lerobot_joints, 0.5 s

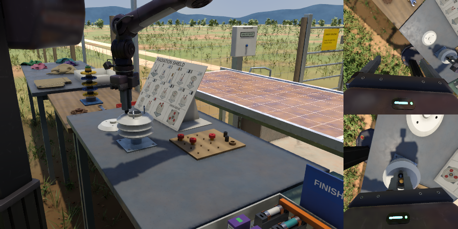R joints 85 31 -113 114 -68 -14 91, 360 -101 144, 0 0 -100, 98 -18 0, 13. L joints -26 136 32 105 -75 38 133, 462 318 443, 0 0 -100, 0 -100 0, 110. Torso joints 913. Base. Camera -511 -593 440, 89 32 -32, 34 -94 0
{"right_j1.pos": 85.3, "right_j2.pos": 31.4, "right_j3.pos": -112.6, "right_j4.pos": 113.8, "right_j5.pos": -68.5, "right_j6.pos": -13.9, "right_j7.pos": 90.9, "right_grip.pos": 12, "left_j1.pos": -25.6, "left_j2.pos": 135.8, "left_j3.pos": 31.9, "left_j4.pos": 104.7, "left_j5.pos": -75.4, "left_j6.pos": 38.0, "left_j7.pos": 132.8, "left_grip.pos": 100, "t1.pos": 913.0, "forward.pos": 0.0, "left.pos": 0.0, "turn_left.pos": 0.0}

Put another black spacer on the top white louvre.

{"right_j1.pos": 84.9, "right_j2.pos": 31.3, "right_j3.pos": -112.8, "right_j4.pos": 113.5, "right_j5.pos": -68.0, "right_j6.pos": -14.5, "right_j7.pos": 90.6, "right_grip.pos": 23, "left_j1.pos": -25.5, "left_j2.pos": 135.8, "left_j3.pos": 31.9, "left_j4.pos": 104.8, "left_j5.pos": -75.4, "left_j6.pos": 38.0, "left_j7.pos": 132.8, "left_grip.pos": 100, "t1.pos": 913.0, "forward.pos": 0.0, "left.pos": 0.0, "turn_left.pos": 0.0}
